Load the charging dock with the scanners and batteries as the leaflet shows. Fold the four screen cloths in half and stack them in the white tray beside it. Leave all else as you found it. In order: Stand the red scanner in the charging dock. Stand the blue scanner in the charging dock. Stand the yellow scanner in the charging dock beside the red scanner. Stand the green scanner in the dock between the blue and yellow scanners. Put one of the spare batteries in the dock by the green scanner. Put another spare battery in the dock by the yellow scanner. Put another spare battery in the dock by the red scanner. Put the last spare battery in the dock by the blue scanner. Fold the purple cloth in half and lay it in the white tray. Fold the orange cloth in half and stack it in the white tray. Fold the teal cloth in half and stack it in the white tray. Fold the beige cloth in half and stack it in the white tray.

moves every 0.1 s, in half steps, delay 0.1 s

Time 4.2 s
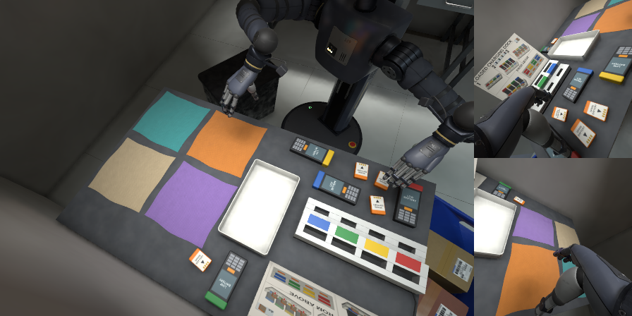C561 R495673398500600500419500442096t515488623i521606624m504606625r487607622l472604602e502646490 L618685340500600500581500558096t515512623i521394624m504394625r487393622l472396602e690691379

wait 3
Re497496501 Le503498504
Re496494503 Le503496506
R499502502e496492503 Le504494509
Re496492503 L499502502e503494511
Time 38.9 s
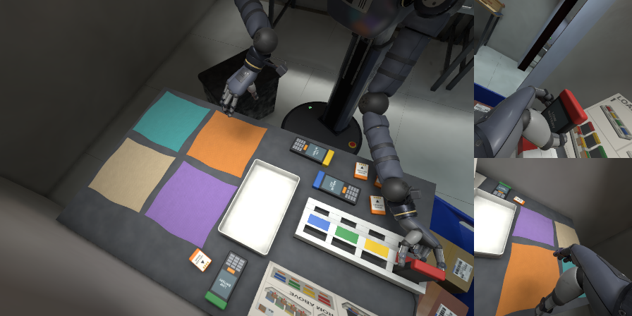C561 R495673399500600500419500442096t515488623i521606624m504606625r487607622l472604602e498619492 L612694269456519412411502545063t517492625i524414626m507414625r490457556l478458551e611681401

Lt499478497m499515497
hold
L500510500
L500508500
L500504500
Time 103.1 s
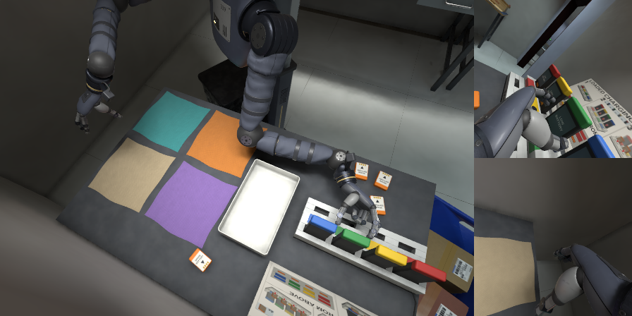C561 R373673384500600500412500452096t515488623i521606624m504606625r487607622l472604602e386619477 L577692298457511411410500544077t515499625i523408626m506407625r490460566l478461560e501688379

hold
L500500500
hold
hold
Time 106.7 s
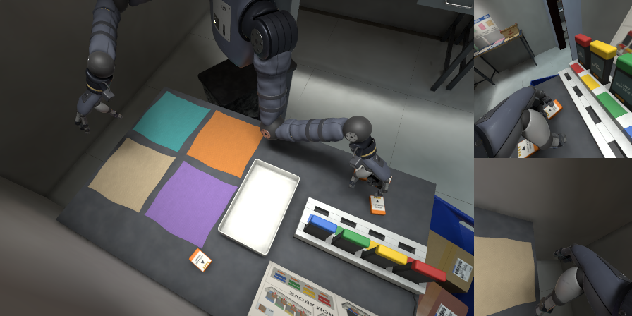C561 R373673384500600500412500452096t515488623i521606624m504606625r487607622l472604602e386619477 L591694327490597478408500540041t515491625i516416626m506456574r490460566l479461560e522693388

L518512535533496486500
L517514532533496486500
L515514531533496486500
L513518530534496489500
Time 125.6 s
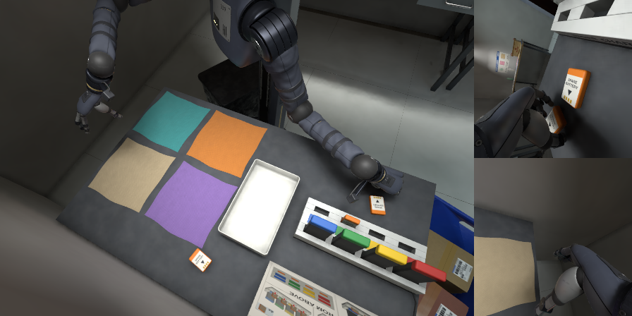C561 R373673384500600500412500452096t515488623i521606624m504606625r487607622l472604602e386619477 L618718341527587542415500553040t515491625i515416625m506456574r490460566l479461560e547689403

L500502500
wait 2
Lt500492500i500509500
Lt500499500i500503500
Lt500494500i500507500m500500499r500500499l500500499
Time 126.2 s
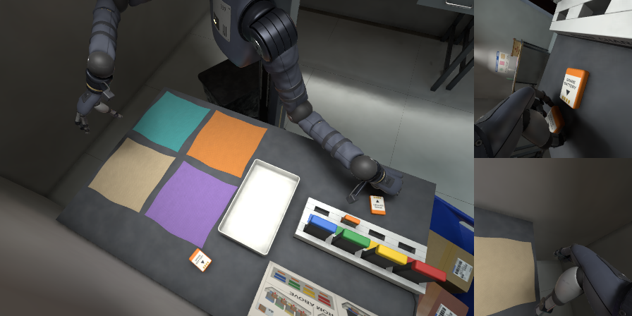C561 R373673384500600500412500452096t515488623i521606624m504606625r487607622l472604602e386619477 L618719340527587542415500553035t515488625i515419625m506456574r490460566l479461560e547689403

Lt501490499i501510499m500500497r500500497l501500497
Lt501488499i501511499
Lt501488498i501511498m500500497r500500497l501499497
Lt501489498i501511498m500500497r500500497l501499497
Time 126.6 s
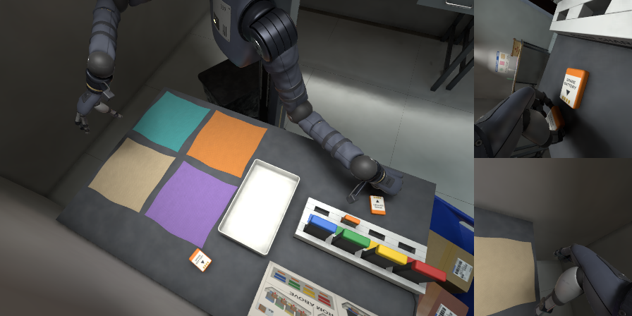C561 R373673384500600500412500452096t515488623i521606624m504606625r487607622l472604602e386619477 L618719340527587542415500553027t515482624i516425625m506456571r490460563l479461557e547689403

Lm500500497
Lm500500497r500500497l500500498
Lt501484497i502516497m500500497r500499497l500500498
Lt501482497i502518497m500500497l500500498
L500486500m500500497r500499498l500499498
L500462500i502519496m500500497r500499498
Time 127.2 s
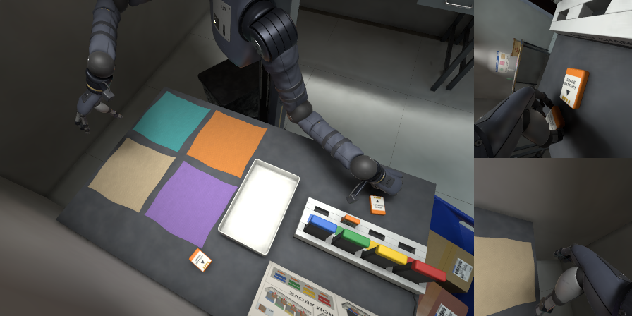C561 R373673384500600500412500452096t515488623i521606624m504606625r487607622l472604602e386619477 L618719340527587542415500553026t515481624i516426625m506456566r490459558l479460553e547689403

L501446498496500503500m500499498
L499442497486498508500i501518496m500499498r499499499l500499499
L498450492479498514500t501481496r499499499
L493462483474498515500
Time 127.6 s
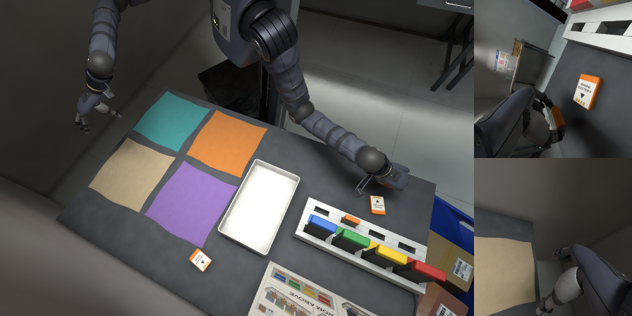C561 R373673384500600500412500452096t515488623i521606624m504606625r487607622l472604602e386619477 L618708340523590536415500553026t515481624i515426625m506455563r490458557l478459551e549689402

L491472475473498517500
L489478469473498517500
L489480469473498517500
L489480469473496517500
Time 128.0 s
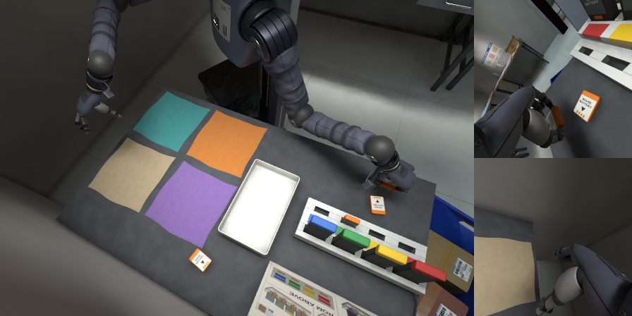C561 R373673384500600500412500452096t515488623i521606624m504606625r487607622l472604602e386619477 L615703333511598518415500552026t515481624i515426625m506455563r490458556l478458551e548689398

L490480472473496517500
L491482475471498516500
L491482475471498516500
L491482475472498514500
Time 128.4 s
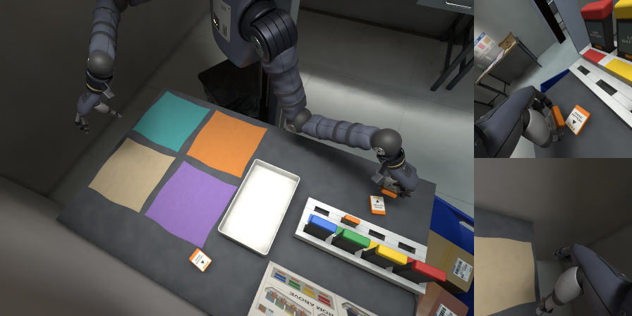C561 R373673384500600500412500452096t515488623i521606624m504606625r487607622l472604602e386619477 L613699327498600497413500550026t515481624i515426625m506455563r490458556l478458551e546689393

L491484475472498514500
L491486475471498516500
L491486475471498516500
L491488475471498516500
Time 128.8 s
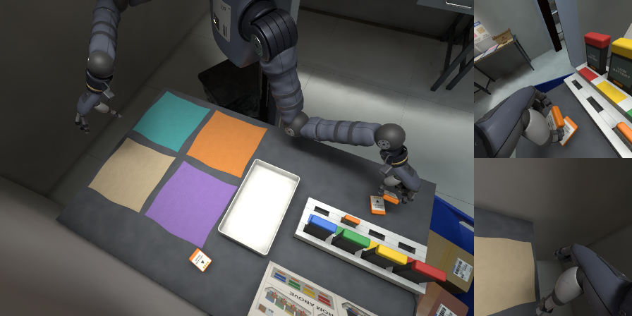C561 R373673384500600500412500452096t515488623i521606624m504606625r487607622l472604602e386619477 L610696320487596476413500549026t515481624i515426625m506455563r490458556l478458551e543689389

L489492474473498517500
L489494474473498517500
L490496472472498514500
L488498471472498514500
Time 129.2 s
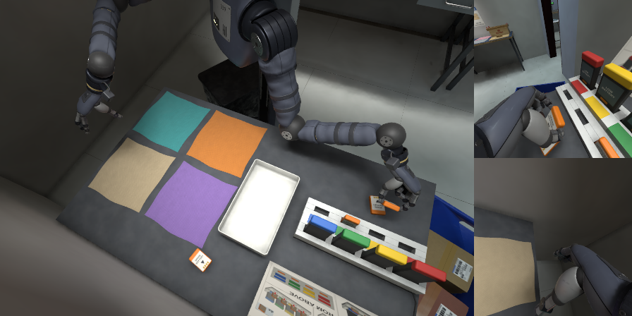C561 R373673384500600500412500452096t515488623i521606624m504606625r487607622l472604602e386619477 L608694314476587457412500548026t515481624i515426625m506455563r490458556l478458551e539689385

L488500468472498514500
L488500468471498516500
L488500468469496515500
L487502466470496513500t500482497r500499499
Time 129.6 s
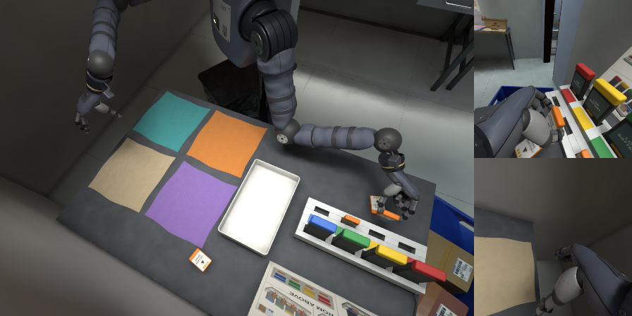C561 R373673384500600500412500452096t515488623i521606624m504606625r487607622l472604602e386619477 L605693306468573439411500546026t515481624i515426625m506455563r490458556l478458551e534689382

L488504468472498514500
L488506471472498514500
L490514476475498512500
L492530485485498508500
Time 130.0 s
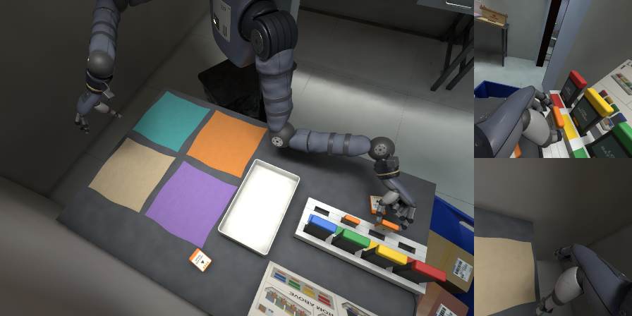C561 R373673384500600500412500452096t515488623i521606624m504606625r487607622l472604602e386619477 L602694299463555425411500545026t513482624i515426625m506455563r490457556l478458551e529689378

L497530494494500503500
L499516497497500501500
hold
hold
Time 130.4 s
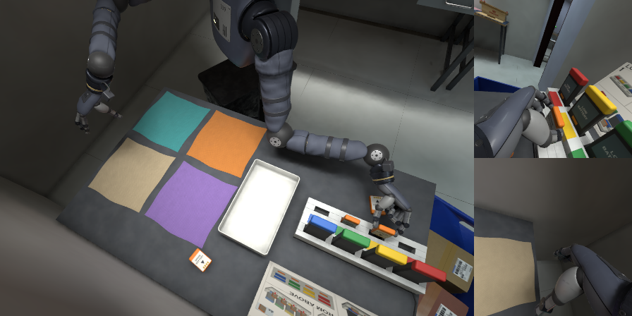C561 R373673384500600500412500452096t515488623i521606624m504606625r487607622l472604602e386619477 L602698297462550422410500544026t513482624i515426625m506455563r490457556l478458551e527689378

Lt503482496
L499500502
L499506502
L500510500
L500512500500502500500
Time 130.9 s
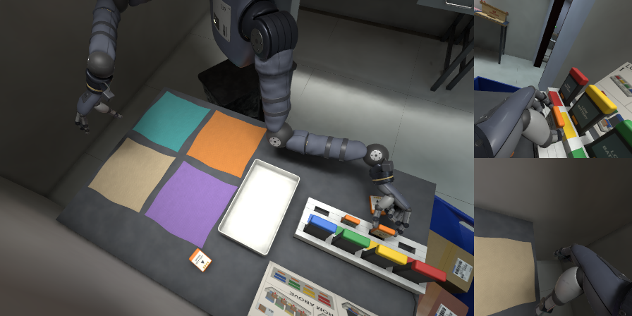C561 R373673384500600500412500452096t515488623i521606624m504606625r487607622l472604602e386619477 L601699297462550422410500544026t514481624i515426625m506455563r490457556l478458551e527690378

L500510500
L500510500
L500508500
hold
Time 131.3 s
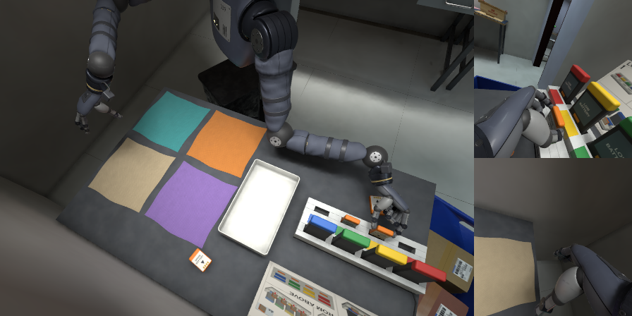C561 R373673384500600500412500452096t515488623i521606624m504606625r487607622l472604602e386619477 L601701297461550423411500545026t514481624i515426625m506455563r490457556l478458551e527690379

hold
hold
L501506503
L499512502
L500516500
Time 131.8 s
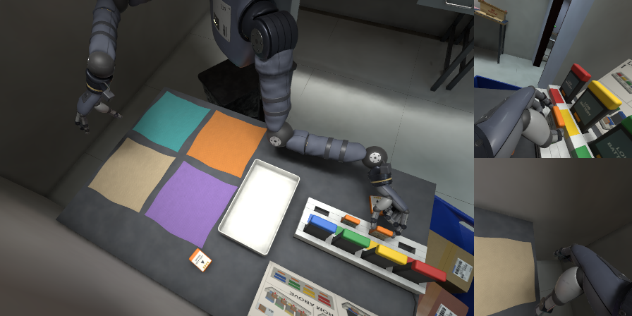C561 R373673384500600500412500452096t515488623i521606624m504606625r487607622l472604602e386619477 L601702297461550423411500545026t514481624i515426625m506455563r490457556l478458551e527690379

L500516500
L502516501
L499514502
hold
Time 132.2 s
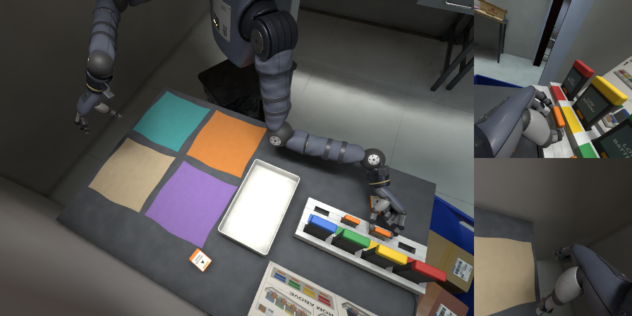C561 R373673384500600500412500452096t515488623i521606624m504606625r487607622l472604602e386619477 L602706297461550423411500545026t514481624i515426625m506455563r490457556l478458551e527690380

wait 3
Lt501486498i502514497
L500502500t500495499i500505499
Lt500501500i500499500
Lt500502500i500498500
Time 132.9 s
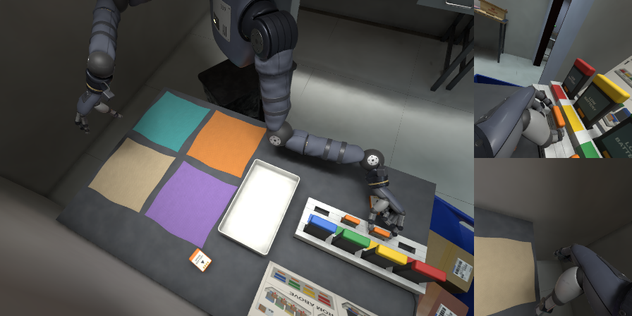C561 R373673384500600500412500452096t515488623i521606624m504606625r487607622l472604602e386619477 L601707297461550423411500545027t515482624i515425625m506455563r490457556l478458551e527690380

Lt500503500i500497500
Lt500504500i500496500
Lt500508500i500492500m500501505r500502504l500501504
Lt500506500m500501506r500501504l500501503
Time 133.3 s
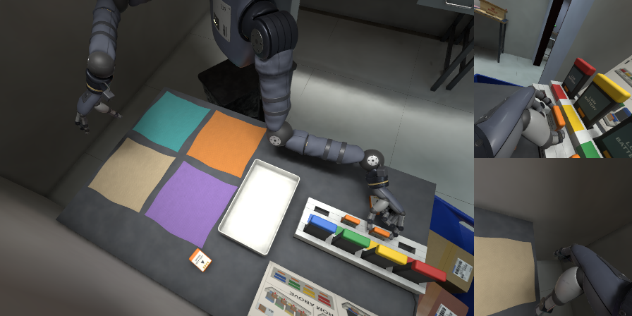C561 R373673384500600500412500452096t515488623i521606624m504606625r487607622l472604602e386619477 L601707297461550423411500545033t515486624i515421625m506455563r490457556l478458551e527690380

Li500496500m500500506r500502507l501502506
Lm500500506l500500503
Lm500500505r500500504l500500503
Lm500501504r500500502l500500502
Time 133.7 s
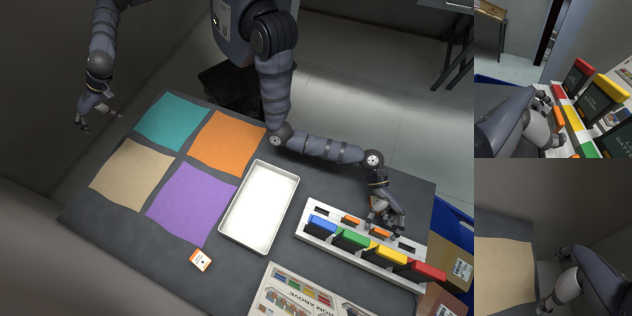C561 R373673384500600500412500452096t515488623i521606624m504606625r487607622l472604602e386619477 L601707297461550423411500545040t515491624i515416625m506456570r490459562l478460556e527690380

Lm500500502r500500502
hold
Lm500500501r500500502l501500501
L503496504
L509482516e501500498
L515468531l500501501
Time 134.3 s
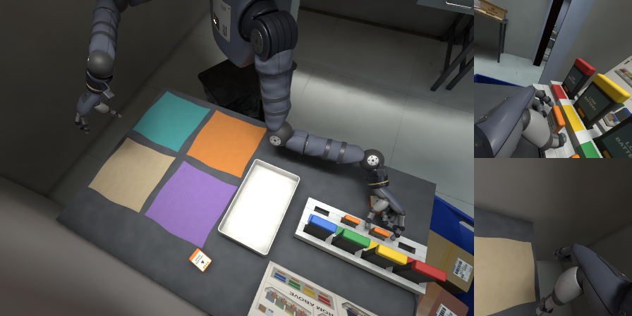C561 R373673384500600500412500452096t515488623i521606624m504606625r487607622l472604602e386619477 L601707297461550423411500545040t515491624i515416625m506457574r490459566l479460559e527690380

L518462537508498498500
L517464539517496493500
L513470530525494488500
L509478521530494487500
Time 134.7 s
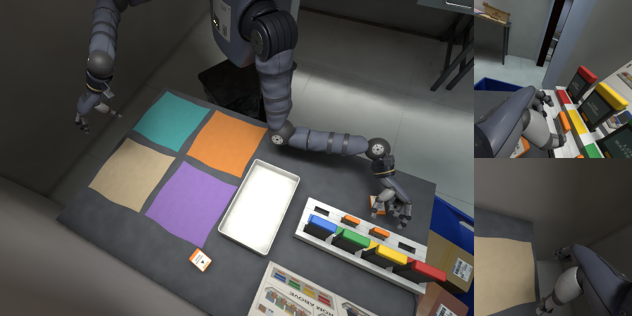C561 R373673384500600500412500452096t515488623i521606624m504606625r487607622l472604602e386619477 L605700305464555425410500543040t515491624i515416625m506457574r490459566l478461560e529691382

L506484515532494488500
L505486512530494487500
L505490512530494487500
L504492514530494487500
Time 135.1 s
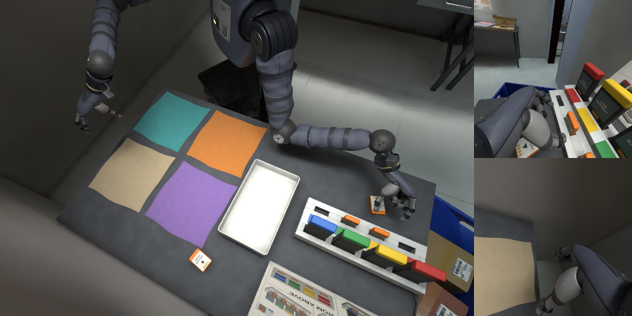C561 R373673384500600500412500452096t515488623i521606624m504606625r487607622l472604602e386619477 L607697309473574438408500539040t515491624i515416625m506457574r490459566l478461560e531690382

L505498516531492489500
L505502516531490489500
L505506516531490489500
L505510516531490489500
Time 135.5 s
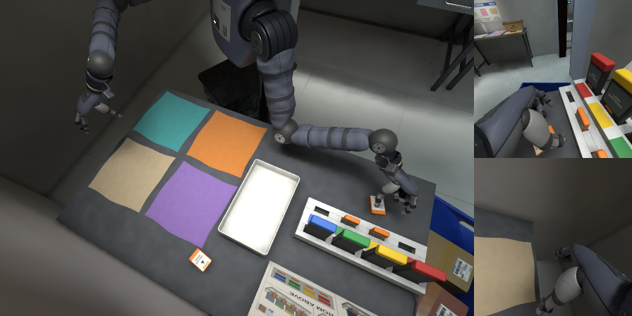C561 R373673384500600500412500452096t515488623i521606624m504606625r487607622l472604602e386619477 L608696312482586452406499534040t515491624i515416625m506457574r490459566l478461560e533690382

L504514514532490492500
L501514510532490492500
L500518504532488492500
L499522502532488492500
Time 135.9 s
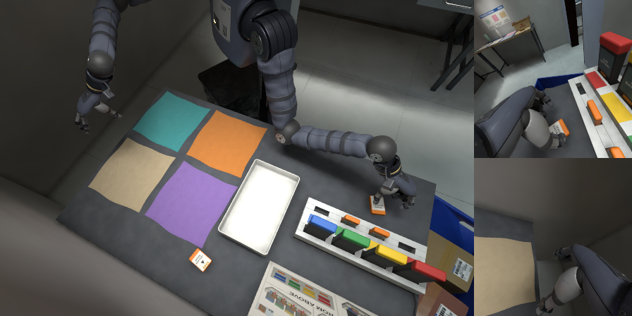C561 R373673384500600500412500452096t515488623i521606624m504606625r487607622l472604602e386619477 L610700316493597475403499526040t515491624i515416625m506457574r490459566l478461560e534689381

L498528499531490494500
L498528499531490494500
L499524497523490495500
L499518497516494495500
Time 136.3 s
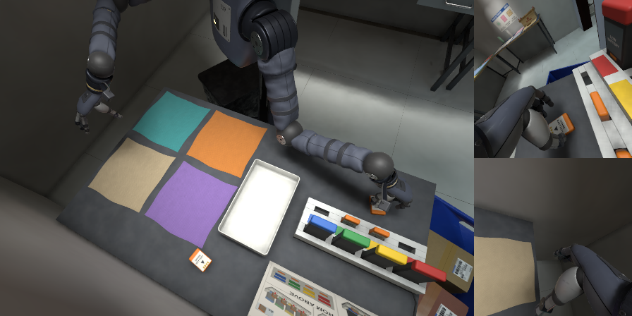C561 R373673384500600500412500452096t515488623i521606624m504606625r487607622l472604602e386619477 L610705317499600497402499517040t515491624i515416625m506457574r490459566l478461560e536688378

L500510500510498499500
hold
hold
hold
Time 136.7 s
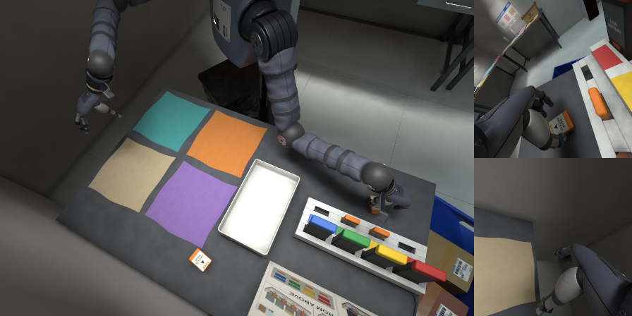C561 R373673384500600500412500452096t515488623i521606624m504606625r487607622l472604602e386619477 L610708318501600506401500515040t515491624i515416625m506457574r490459566l478461560e537687377

L498514499
L497528496
L496540498
L498544499
L500538500
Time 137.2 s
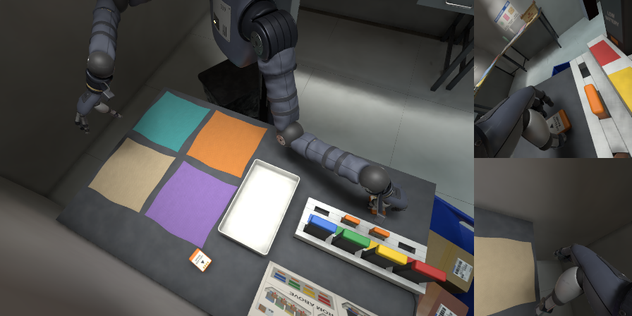C561 R373673384500600500412500452096t515488623i521606624m504606625r487607622l472604602e386619477 L609713317501600506401500515040t515491624i515416625m506457574r490459566l478461560e536688378

L500526500
L500512500
hold
L500500500
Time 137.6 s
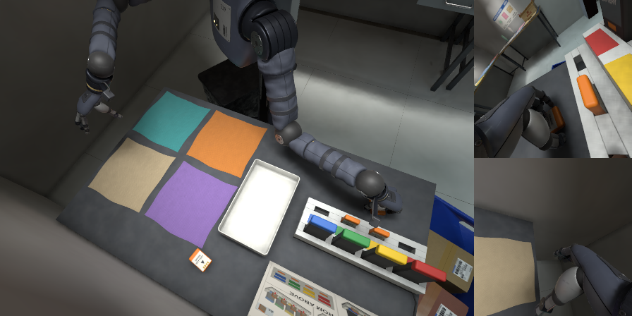C561 R373673384500600500412500452096t515488623i521606624m504606625r487607622l472604602e386619477 L609719317501600506401500515040t515491624i515416625m506457574r490459566l478461560e535689379

hold
Lt500496500i500504500
Lt500494500i500507500
Li500505500m500500499r500500499l501500499
Lt500498500m500499500r500501500l501500500
Lt500497500i500505500m500499500
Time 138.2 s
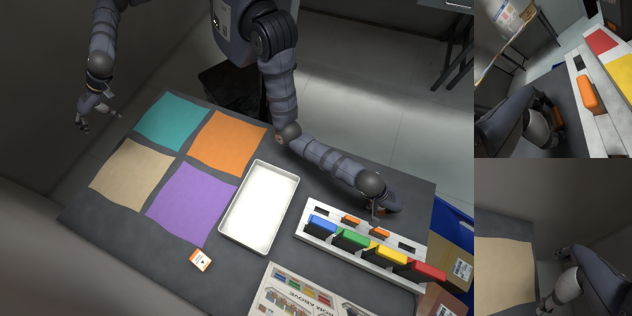C561 R373673384500600500412500452096t515488623i521606624m504606625r487607622l472604602e386619477 L609719317501600505401500515033t515486624i515421625m506457574r490459566l479461560e534689379

Lt500497500m500500501
Lt500496500
Lt500496500i500499500
Li500504500m500500499r500500499l500500499
Lt501493499i501509499m500500497r500500497l500500498
Lt501490499i502513498l501500497
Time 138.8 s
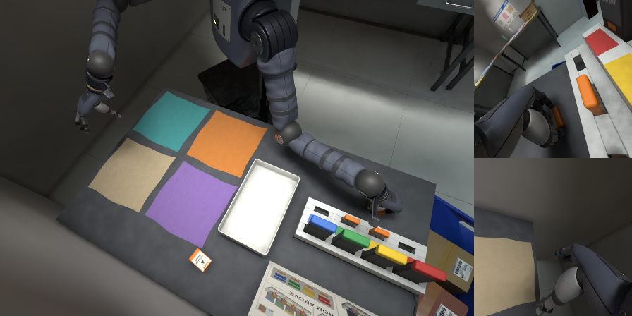C561 R373673384500600500412500452096t515488623i521606624m504606625r487607622l472604602e386619477 L609719317501600505401500515028t515483624i515424626m506456574r490460566l479461559e535689379

Lm500500497r500500497
Lt500488498i501513497m500500497r500500497l501499497
Li501512498m500500497r500500497
Lt501488498m500500497r500500497l500500498
L501500503m500500497r500500497l500500498
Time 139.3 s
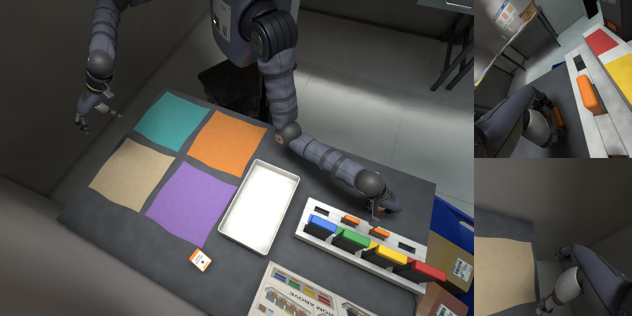C561 R373673384500600500412500452096t515488623i521606624m504606625r487607622l472604602e386619477 L609719317501600505401500515026t515482624i515426625m506456569r490460561l479460555e535689379

L511494508500504500500
L521492516500510500500m500500497r500499497l500499498
L532492524498516499500
L538496530498520499500m500500497l500499498
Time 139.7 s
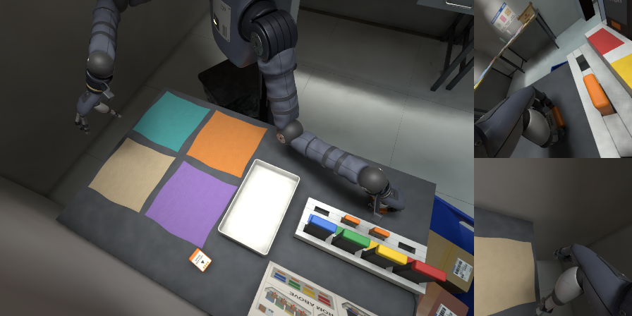C561 R373673384500600500412500452096t515488623i521606624m504606625r487607622l472604602e386619477 L612718319501600505402500519026t515482624i515426625m506456566r490460558l479460553e536689380

L542498532500522500500
L543500530500522500500m500499498r500499499l500499499
L543500530500520500500
L538502530500520500500
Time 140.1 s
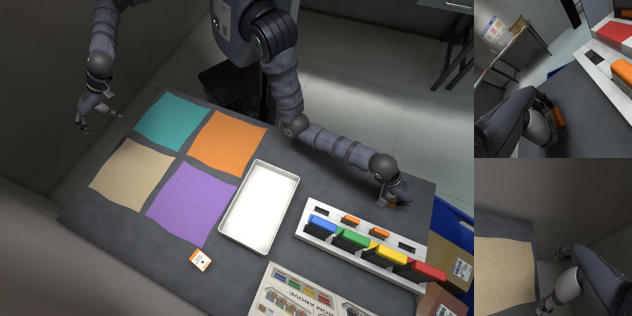C561 R373673384500600500412500452096t515488623i521606624m504606625r487607622l472604602e386619477 L621718326502600505406500535027t515482624i515426625m506456563r490459557l478459551e542689387

L531504523500516500500r499498499l500499500
L521506516500512500500
L511504508
hold
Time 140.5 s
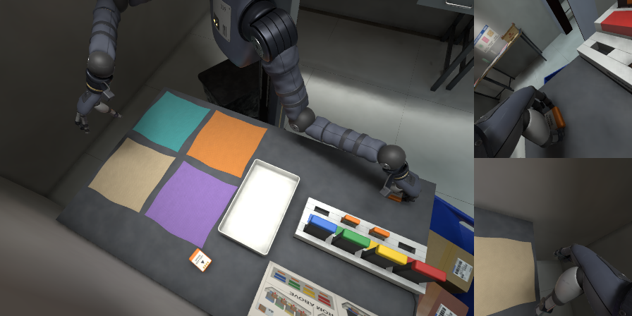C561 R373673384500600500412500452096t515488623i521606624m504606625r487607622l472604602e386619477 L627719330502600505410500544027t515482624i515426625m506455563r490457556l478458551e548688393

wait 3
L498502499
hold
hold
Lt500494499i500506499
Lt500501500i500501500
Lt500502500i500499500
Lt500503500i500497500
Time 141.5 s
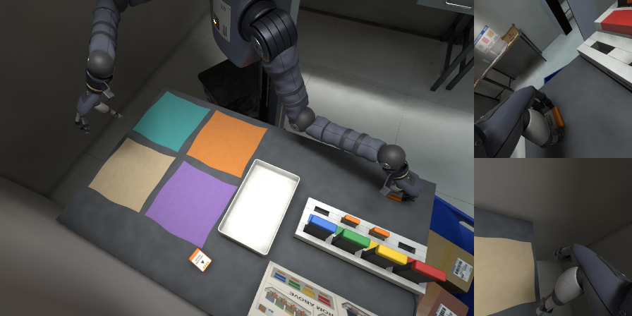C561 R373673384500600500412500452096t515488623i521606624m504606625r487607622l472604602e386619477 L627719330502600505410500544028t515483624i515426625m506455563r490457556l478458551e548688393

Lt500503500i500496500
Lt500504500i500493500m500501503r500501502l500501501
Lt500503500i500493500m500500506r501503503l501502505
Lt500501500i500493500m500500506r500502506l500501503
